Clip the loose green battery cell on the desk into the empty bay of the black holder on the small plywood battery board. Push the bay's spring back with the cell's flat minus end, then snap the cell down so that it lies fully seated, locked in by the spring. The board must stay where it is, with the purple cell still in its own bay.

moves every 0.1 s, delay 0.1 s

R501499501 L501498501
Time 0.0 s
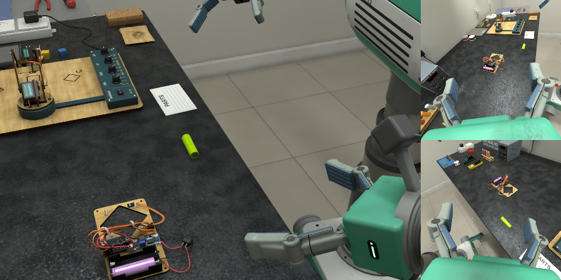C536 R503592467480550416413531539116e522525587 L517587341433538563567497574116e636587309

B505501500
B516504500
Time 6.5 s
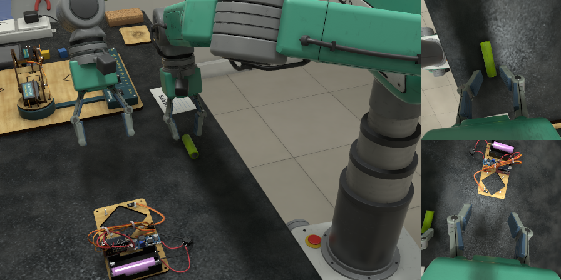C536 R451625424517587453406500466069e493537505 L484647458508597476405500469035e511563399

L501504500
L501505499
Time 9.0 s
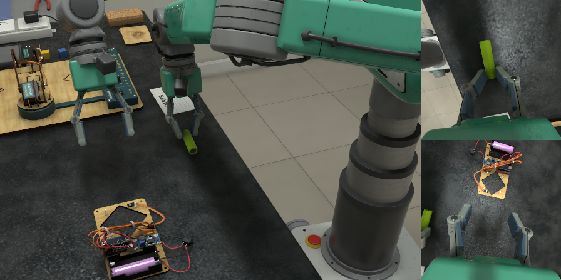C536 R451625425517587453406500466069e493537505 L484644457506597477404499472018e512561398

L497452469503518502500e507470458
L497454460503523503500e510472451
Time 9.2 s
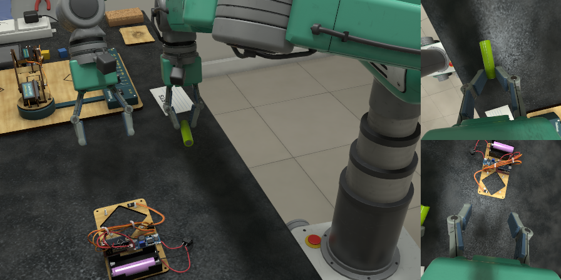C536 R451625425517586453406500466069e493537505 L483635452502598479402498482018e513555392

L495466450503530502500e513480443
L495481444502536500500e515490440
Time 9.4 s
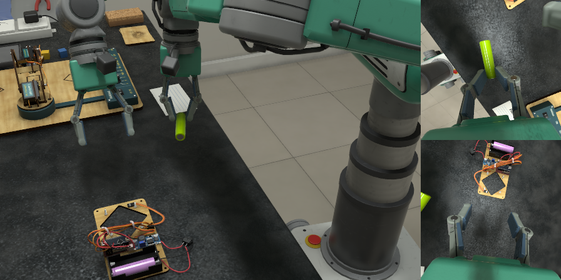C536 R451625425517586453406500466069e493537505 L482625441494598482400496507018e516546376

L495493439500538500500e517498441
R501499499 L494497437499538501500e521502440
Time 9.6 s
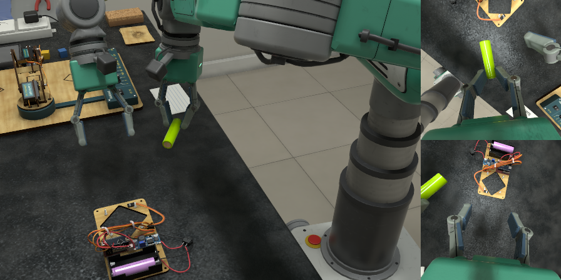C536 R451625424517587453406500466069e493537505 L480623428490598485406495534018e520545363

R504502493 L495499436498539501500e525505441
R507506485 L495499437497539501500e529506444
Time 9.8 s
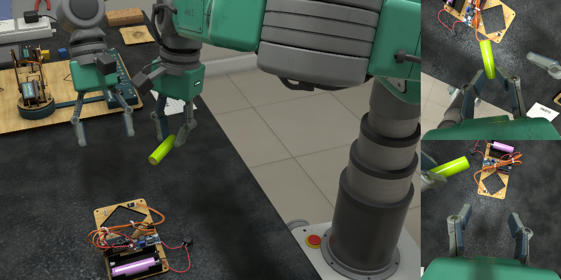C536 R451625423517587453406500466068e493537504 L479623415485598488419495558018e525546350

R511512472 L495500439496538502500e530509450
R514516463 L495503444495534502500e530510456
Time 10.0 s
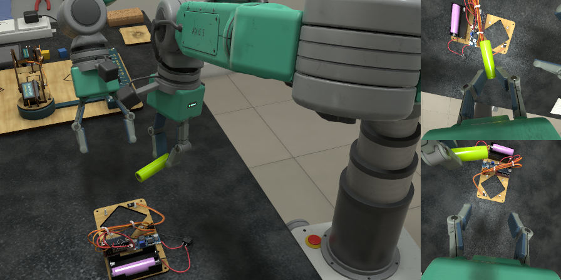C536 R452627420517587453406500466069e493538503 L478624405482598489433496574018e529546344

R516520457 L496509455496526502500e523512468
R515522458 L497516466497517501500e515513478
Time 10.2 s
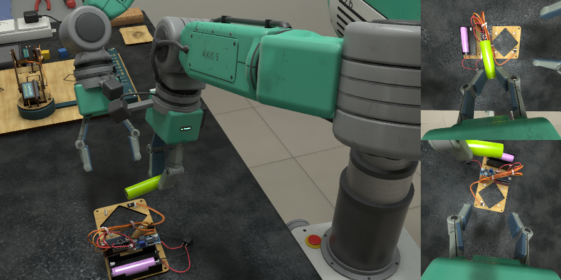C536 R455631411517587453406500466069e494542496 L477625393478597491452497588018e536548334

R513524467 L498522474498510500500e509515485
R508524479 L498525480498506500500e505517489
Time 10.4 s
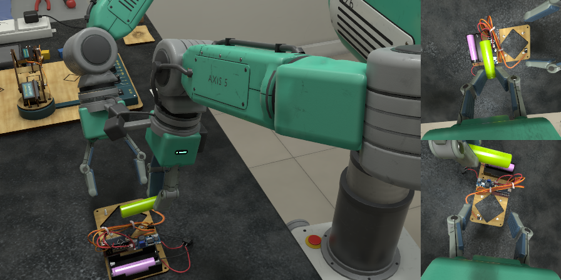C536 R459638401518587454406501466069e496551486 L476630385477597492463498593018e540552328

R505524488 L499523485498504500500e502516493
R504521493 L499517490e501510496
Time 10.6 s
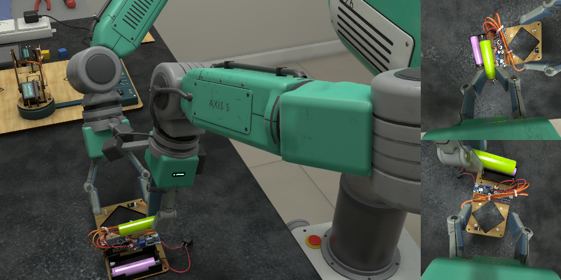C536 R460643398518587453406501466069e497556483 L476636382477597492466499594018e541555326

R503517498 L500508495
R502513501
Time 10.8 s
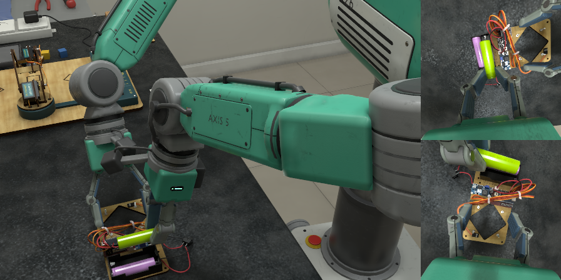C536 R461647397518587453406501466069e497559482 L476639380477597492466500594018e541556326

R501509502 L501497502500501500500
R501509502
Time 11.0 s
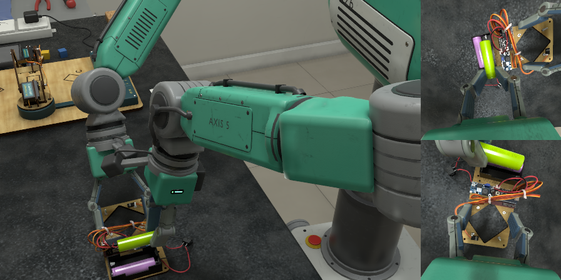C536 R461649397517587453406500466069e496560482 L476639380477597492466500594018e541556326

R501509501
R500513501
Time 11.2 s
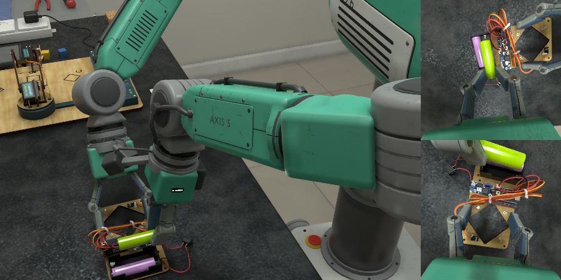C536 R461649397517586453406500466069e496561482 L476638381476597492467500594018e541556326

R500513501501500500497
R501513501501500501507
